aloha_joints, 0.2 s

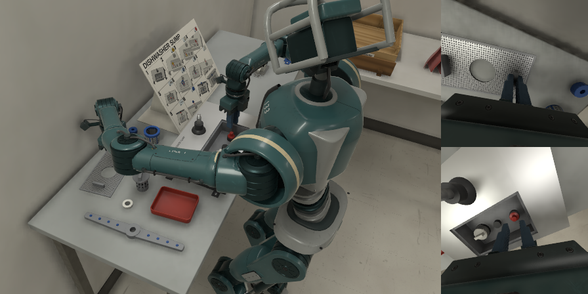R joints 81 44 -84 132 -95 94 -87, 314 -129 111, -1 0 -100, -9 -100 0, 23. L joints 83 21 -100 56 -88 76 -127, 594 171 19, 0 0 -100, 31 -95 0, 7. Torso joints 412. Base. Camera -138 725 913, 36 -62 -69, -84 -55 6
[1.451, 0.368, -1.745, 0.971, -1.537, 1.326, -2.214, 0.06, 1.406, 0.761, -1.469, 2.307, -1.662, 1.640, -1.515, 0.20, 0.412, 0.000, 0.000, 0.000]

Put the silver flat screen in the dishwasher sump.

[1.459, 0.372, -1.743, 0.979, -1.535, 1.334, -2.211, 0.00, 1.406, 0.761, -1.469, 2.307, -1.662, 1.640, -1.514, 0.20, 0.412, 0.000, 0.000, 0.000]
